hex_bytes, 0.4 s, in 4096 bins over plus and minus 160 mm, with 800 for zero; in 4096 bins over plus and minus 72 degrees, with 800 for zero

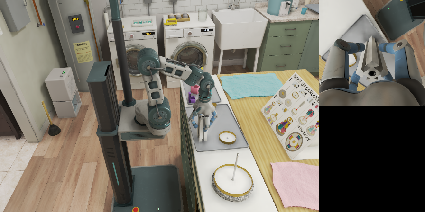R 183 852 997, 0 100 0, -18 0 98, 53, tips 0 -36 157, 36 0 157, 0 36 158, -36 0 157. Base. Camera 961, -3 59 81, 100 5 0

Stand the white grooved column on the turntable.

8017FF883800800800C388008468007AE8008008007AE800852800800800800800
